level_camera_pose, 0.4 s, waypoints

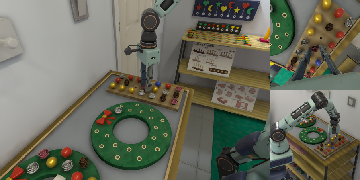R 53 416 610, 0 100 0, -41 0 91, 35. Base. Camera 471, 1 59 81, 100 -1 0
R513604403500600500459500591035 B500500500

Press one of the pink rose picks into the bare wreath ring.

R513604403500600500459499591016
